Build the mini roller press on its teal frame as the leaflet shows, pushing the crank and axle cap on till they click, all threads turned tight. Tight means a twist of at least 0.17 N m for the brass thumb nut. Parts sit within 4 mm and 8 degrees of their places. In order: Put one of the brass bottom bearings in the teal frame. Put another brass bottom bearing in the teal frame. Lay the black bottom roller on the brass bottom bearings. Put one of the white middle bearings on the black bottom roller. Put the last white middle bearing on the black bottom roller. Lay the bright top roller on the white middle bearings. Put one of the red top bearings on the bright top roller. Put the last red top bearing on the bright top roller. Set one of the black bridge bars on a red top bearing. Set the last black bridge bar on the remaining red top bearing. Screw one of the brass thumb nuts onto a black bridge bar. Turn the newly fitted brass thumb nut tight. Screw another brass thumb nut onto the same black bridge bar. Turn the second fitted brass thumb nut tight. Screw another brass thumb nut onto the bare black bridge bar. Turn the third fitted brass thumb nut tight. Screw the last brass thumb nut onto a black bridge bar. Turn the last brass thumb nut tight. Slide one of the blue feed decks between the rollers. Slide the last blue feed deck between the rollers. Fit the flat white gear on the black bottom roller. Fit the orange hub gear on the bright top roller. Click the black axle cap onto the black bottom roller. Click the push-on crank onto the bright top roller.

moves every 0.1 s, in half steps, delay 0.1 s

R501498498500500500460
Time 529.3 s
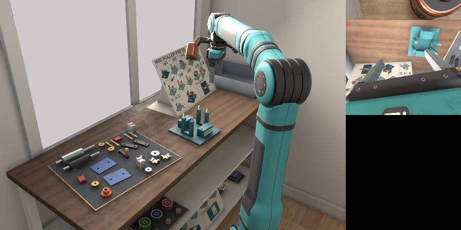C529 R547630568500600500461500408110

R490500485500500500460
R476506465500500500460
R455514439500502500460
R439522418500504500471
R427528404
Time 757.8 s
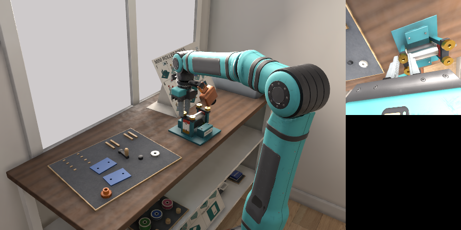C529 R512661541500600501574499567024

hold
hold
R500500496499500502510
R500500496499500502505
R500500496500492500500
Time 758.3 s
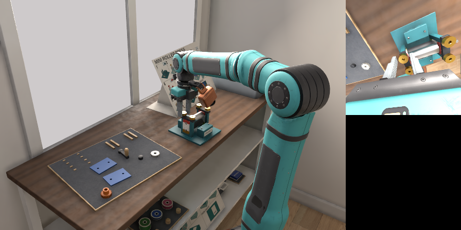C529 R512662541500600500576500564029

R501498498500454500500
R501498498500410500500
R501498498500376500500
R501498498500364500500
R501498498500360500500
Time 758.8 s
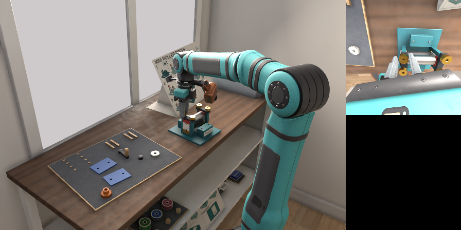C529 R512662541500600500534500594029

R501496498500360500500
R502496497500360500500
R502496497500360500500
R502498497502360501500
R501498498502360501500
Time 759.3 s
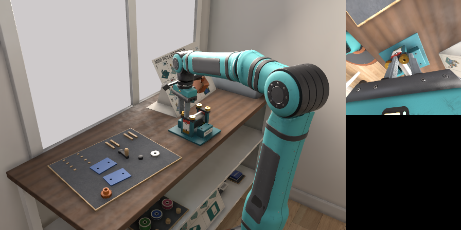C529 R512662541501600499436501577029

R501498498502360501500
R501498498500360500500
R501498498499360502500
R501498498499360502500
R501498498499360502500
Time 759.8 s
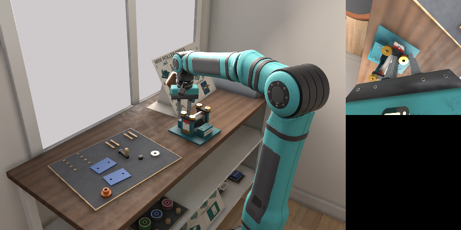C529 R512662541500600500404500473029

R501498498500360500500
R501498498500360500500
R501496498500360500500
R502496497499360502500
R502496497499360502500
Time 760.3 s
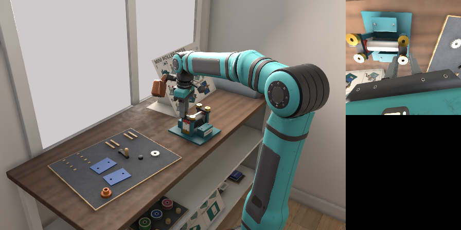C529 R512662541500600500476500403029

R501498498499360502500
R501498498500360500500
R499498497500360500500
R501498498500360500500
R501498498498360499500
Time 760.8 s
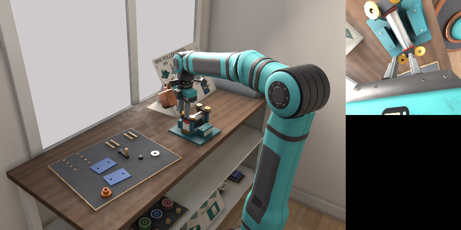C529 R512662541500600500564500423029

R501498498498368499500
R501498498500408500500
R501498498500452500500
hold
R501498498500498500483
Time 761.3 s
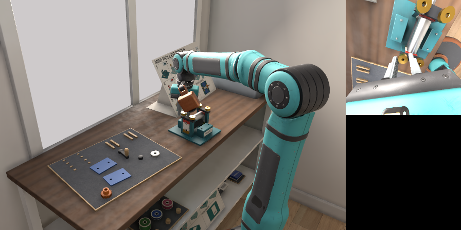C529 R512662541500600500599500485029

hold
hold
hold
R502496497500508500500
R502496497500546500500
R502496497500590500500
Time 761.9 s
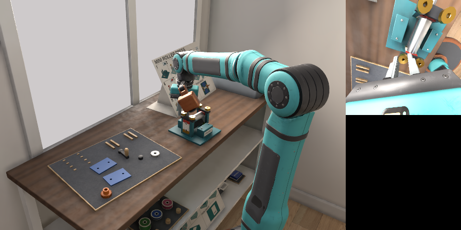C529 R512662541500600500598500483024

R502496497500624500500
R502496497500638500500
R502496497500642500500
R504496498500642500500
R505496496500642500500
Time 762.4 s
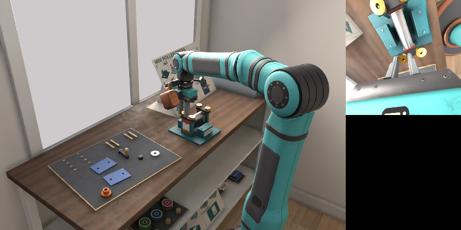C529 R512662541500600500556500417024

R505496496500642500500
R503496495501642498500
R504496493499642497500
R504496493498642499500
R504496493500642500500
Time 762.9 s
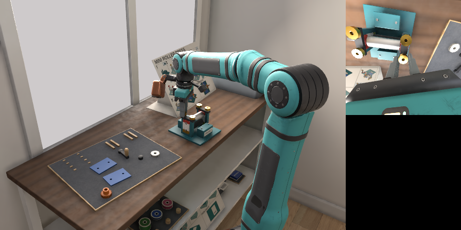C529 R512662542500600500456500410024

R503496495500642500500
R500496496500640500500
R500496496500640500500
R502496497500642500500
R502496497498642499500
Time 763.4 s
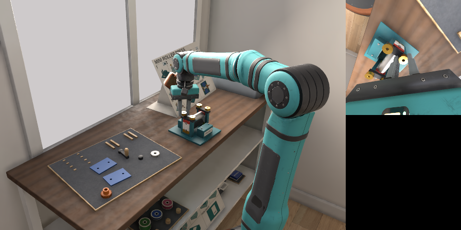C529 R512662541500600500400500493023

R502496497498642499500
R503496495498642499500
R503496495501642498500
R503496495501642498500
R503496495498640499500
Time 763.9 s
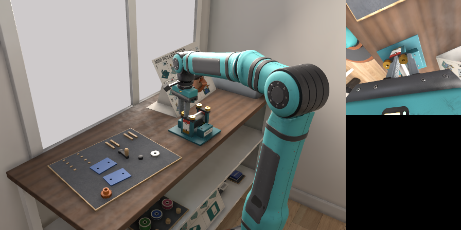C529 R512662542500600500444500583023

R503496495498640499500
R503496495498642499500
R503496495498642499500
R503496495498634499500
R503496495498594499500
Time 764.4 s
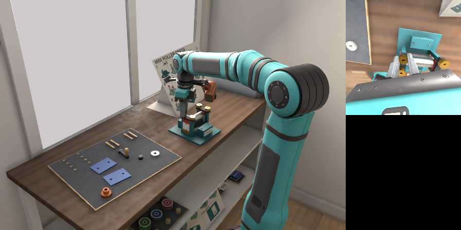C529 R512662542500600501544500590023

R502496492500550500500
hold
hold
R502496492498502499500
hold
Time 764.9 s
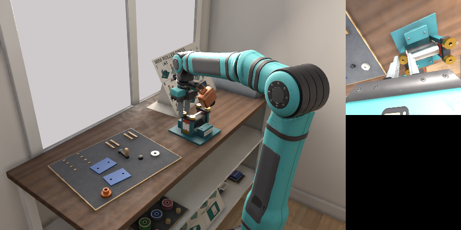C529 R512662542500600501576499565023

hold
R504496493498500499510
R502496492498500499507
hold
hold
R500498500500492500500
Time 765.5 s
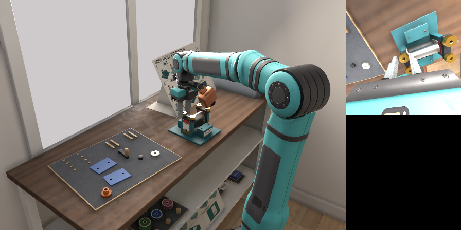C529 R512662541500600500576500564030

R501498498500454500500
R501498498499410502500
R501498498499376502500
R501498498500364500500
R501498498502360501500
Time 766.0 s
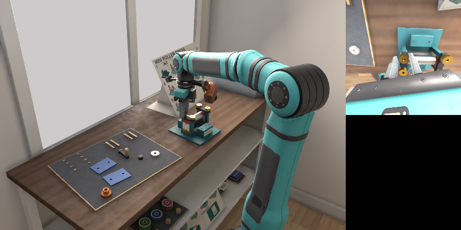C529 R512662541500600499524501597030

R501498498502360501500
R501498498500360500500
R501496498500360500500
R501498498500360500500
R502498497502360501500
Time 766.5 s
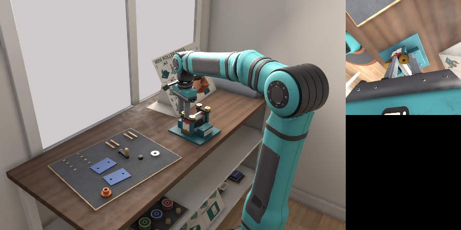C529 R512662541501600499428501569030

R502498497502360501500
R502496497501360503500
R501496498499360502500
R501498498500360500500
R501498498500360500500
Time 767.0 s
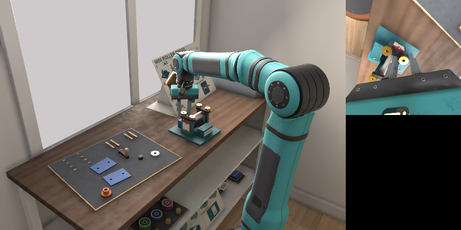C529 R512662541500600500402500483030

R501498498500360500500
R501498498499360502500
R501498498499360502500
R501498498499360502500
R501496498500360500500
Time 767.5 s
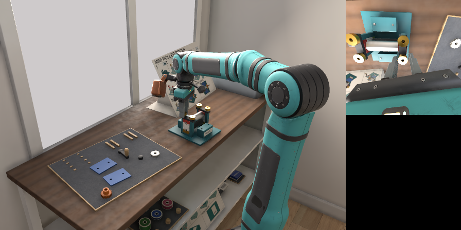C529 R512662541500600500466500406030

R501496498500360500500
R501498498500360500500
R501498498500362500500
R501498498498362499500
R501498498498360499500
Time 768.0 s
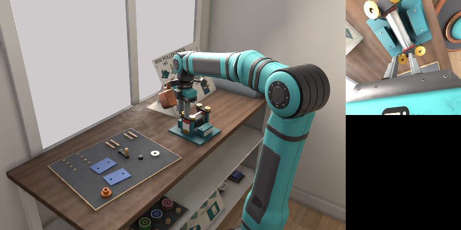C529 R512662541500600501564500423030

R501498498498368499500
R501498498500406500500
R502496497500452500500
hold
R501498498500498500483
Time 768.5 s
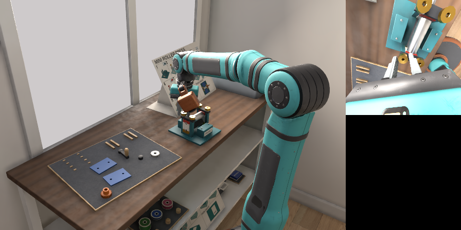C529 R512662541500600500599500485030

R501498498
hold
hold
R501498498500508500500
R501498498500546500500
R501498498500590500500
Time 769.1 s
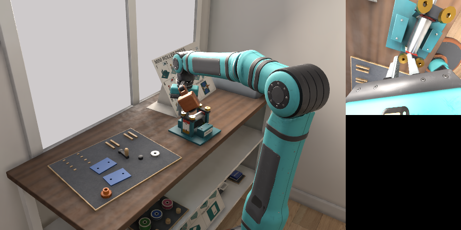C529 R512662541500600500599500484023

R502498497500624500500
R504498498500636500500
R504498498500640500500
R504498498500642500500
R505498496500642500500
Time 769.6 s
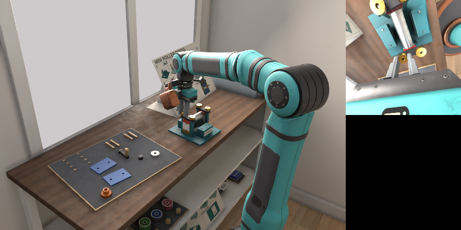C529 R512662541500600500555500417023

R505498496500640500500
R505498496500640500500
R506498494500640500500
R504498493500642500500
R504498493498640499500
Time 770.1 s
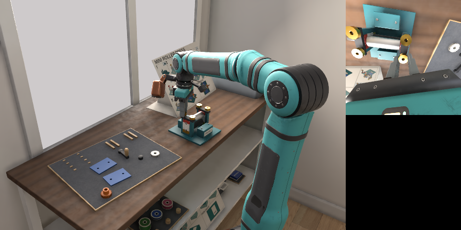C529 R512662542500600500447500415023

R505498491498640499500
R505498491498640499500
R503498490498640499500
R503498490498640499500
R503498490498640499500
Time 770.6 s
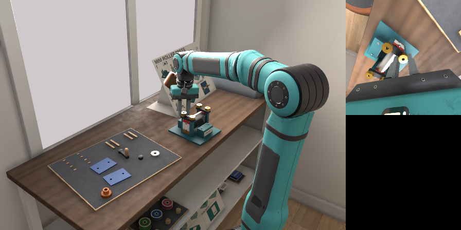C529 R512662542500600501400500493023

R501498491498642499500
R501498491498642499500
R501498491499640502500
R500498493499640502500
R500498493499640502500
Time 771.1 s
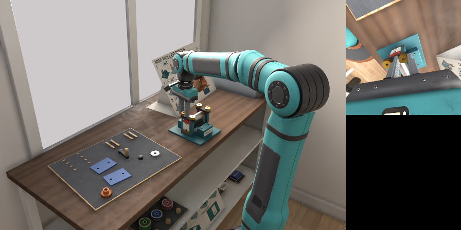C529 R512662542500600501444500583023

R500498493499640502500
R499498495499640502500
R499498495499640502500
R499498495499634502500
R499498495499594502500
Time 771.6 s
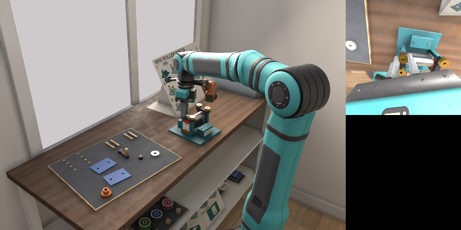C529 R512662541500600501544499590023

R498498496499550502500
hold
hold
hold
R499498497499500502510
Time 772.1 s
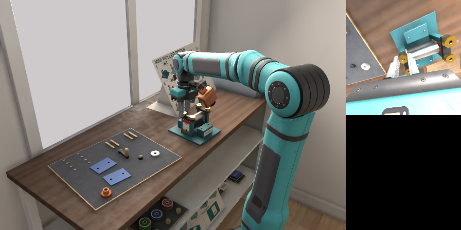C529 R512662541501600500577499564023

R499498497499498502507
R501498498500492500500
R502496497500452500500
R502496497500410500500
R501498498500376500500
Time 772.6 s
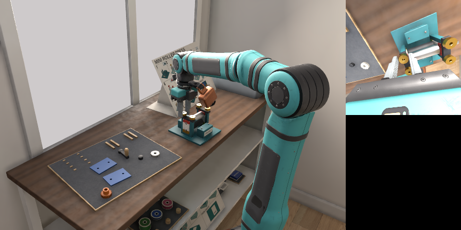C529 R512662541500600500572500570030

R501498498500364500500
R501498498500360500500
R499498497500360500500
R501498498500360500500
R501498498500360500500
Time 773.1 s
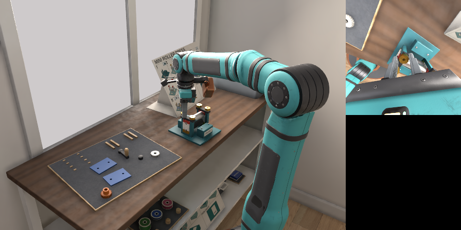C529 R512662541500600500483500599030

R502496497500360500500
R502496497501360503500
R501498498501360503500
R501498498501360503500
R501498498500360500500
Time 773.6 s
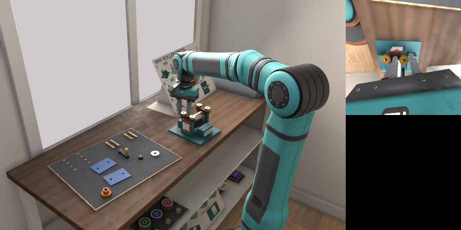C529 R512662541500600500406500534030

R501498498500360500500
R501498498500360500500
R501498498499360502500
R502496497499360502500
R502496497499360502500
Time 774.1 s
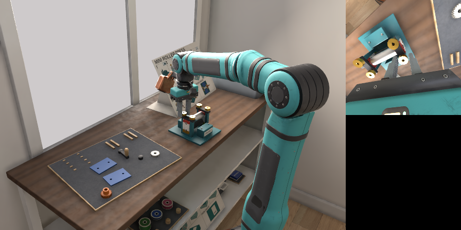C529 R512662541501600500423500436030

R501498498500360500500
R501498498500360500500
R501498498500360500500
R501498498499360502500
R501498498500360500500
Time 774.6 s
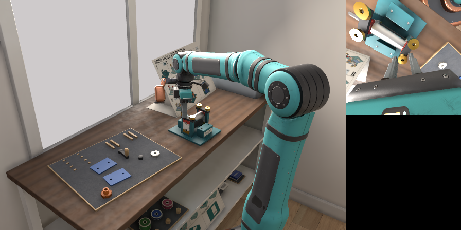C529 R512662541500600500527500404030

R501498498500360500500
R501498498500360500500
R501496498498368499500
R501498498498408499500
R501498498500452500500
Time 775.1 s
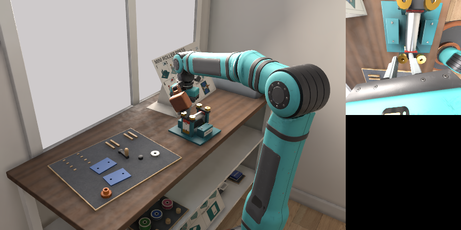C529 R512662541500600500596500473030

hold
R501496498500498500483
hold
hold
hold
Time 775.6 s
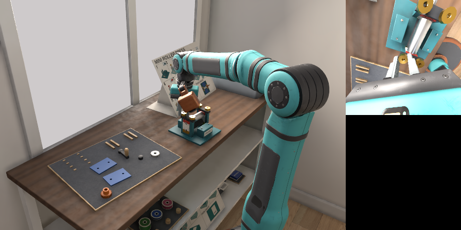C529 R512662541500600500599500485023

R502498497500508500500
R502498497501546498500
R502498497501590498500
R502498497501624498500
R502498497500638500500
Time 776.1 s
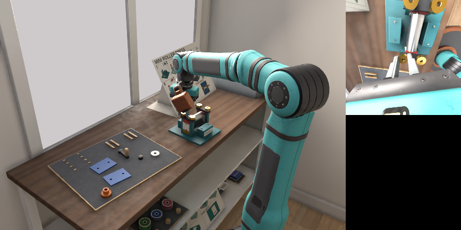C529 R512662541500600500589500455023

R502498497500642500500
R502498497500642500500
R505498496500642500500
R505498496500640500500
R503498495500640500500
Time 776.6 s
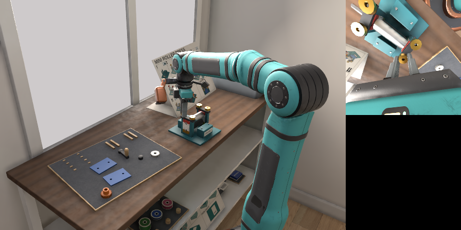C529 R512662542500600500506500400023

R503498495500642500500
R504496493500642500500
R504496493500642500500
R504496493500642500500
R504496493500642500500
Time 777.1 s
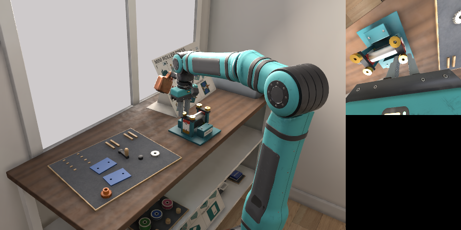C529 R512662542500600500417500444023

R502496492498642499500
R502496492498640499500
R502496492498640499500
R502496492498640499500
R501496491498642499500
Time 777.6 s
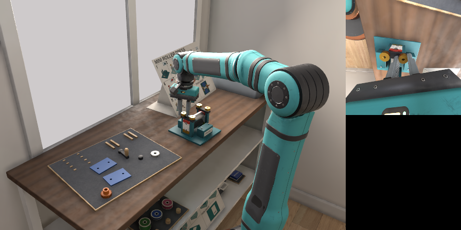C529 R512662542500600501410500544023

R500496493498642499500
R500496493500642500500
R500496493500642500500
R500496493500642500500
R499496495499640502500
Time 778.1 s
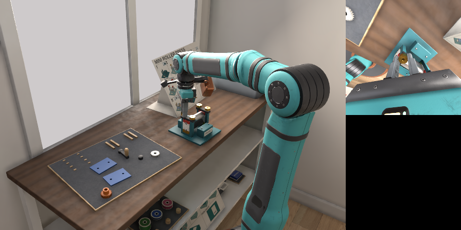C529 R512662542500600501493500600023

R499496495499640502500
R499496495500634500500
R500496496500596500500
hold
hold
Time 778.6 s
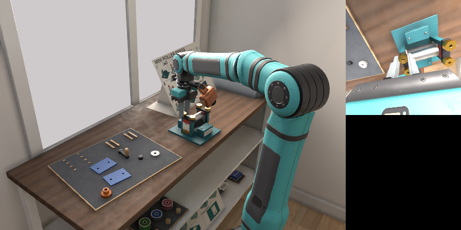C529 R512662541500600500574500567023

hold
hold
R500496496500502500510
R500496496500502500507
hold
hold
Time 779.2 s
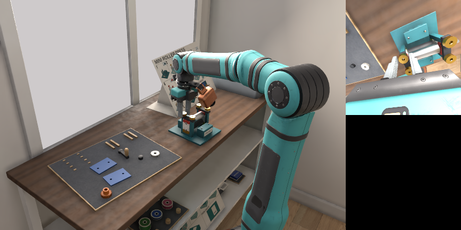C529 R512662541500600500577500564029

R501498498500492500500
R501498498499452502500
R501498498499408502500
R501498498500376500500
R501498498500364500500
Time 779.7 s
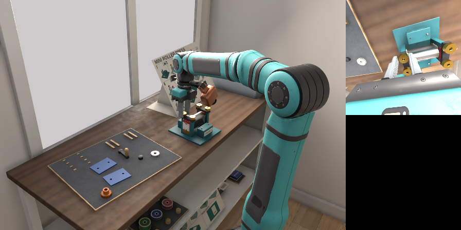C529 R512662541500600500560500580030

R499498497502360501500
R501498498500360500500
R501498498502360501500
R501498498500360500500
R501498498502360501500
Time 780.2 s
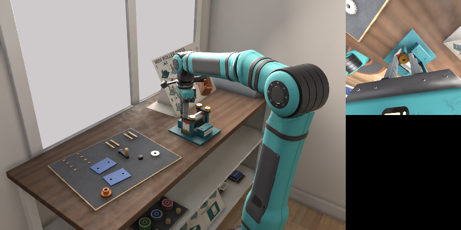C529 R512662541500600500463501593030

R502496497500360500500
R502496497500360500500
R502496497499360502500
R501498498499360502500
R501498498501360503500
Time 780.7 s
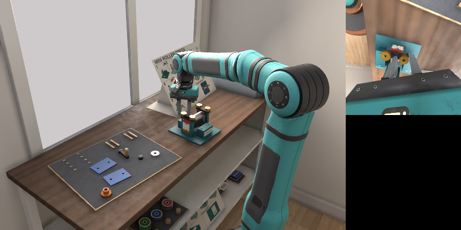C529 R512662541501600500401501514030

R501498498501360503500
R501498498500360500500
R501498498500360500500
R501498498500360500500
R501498498499360502500
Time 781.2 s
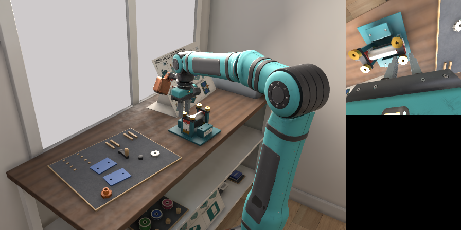C529 R512662541501600500438500421030

R501496498499362502500
R501498498500362500500
R501498498500368500500
R501498498500406500500
R501498498498450499500
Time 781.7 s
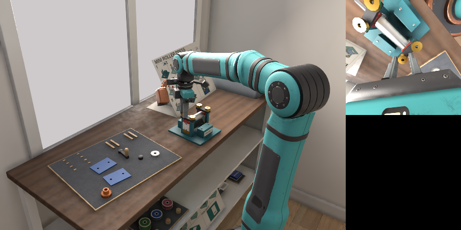C529 R512662541500600500536500407030

hold
R501498498500498500483
hold
hold
hold
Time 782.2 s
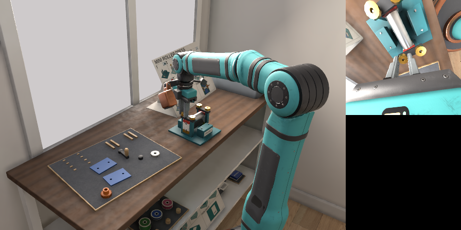C529 R512662542500600500555500417023

R503496495500508500500
R503496495500542500500
R503496495500584500500
R503496495500614500500
R503496495500626500500
